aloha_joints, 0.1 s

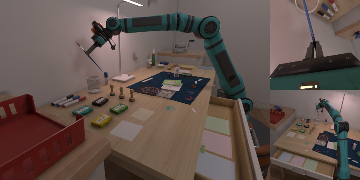R joints 60 28 66 22 42 -30, 620 -865 252, 57 -49 -66, 65 76 0, 8. Camera 1222 -184 352, -80 -47 -37, -51 86 0
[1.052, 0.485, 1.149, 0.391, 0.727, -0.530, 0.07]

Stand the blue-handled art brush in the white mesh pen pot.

[1.051, 0.485, 1.214, 0.602, 0.526, -0.722, 0.00]
